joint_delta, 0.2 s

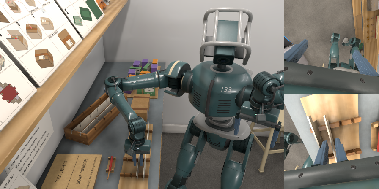R joints 87 50 -98 111 -96 82 32, 424 -201 61, 0 -1 -100, 49 -87 1, 18. L joints -14 134 41 114 137 -89 45, 340 241 342, 0 0 -100, 0 -100 0, 110. Torso joints 334. Base. Camera 1158 356 943, -71 -50 -49, -57 82 -3

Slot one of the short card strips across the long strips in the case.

R490499496497490490500500
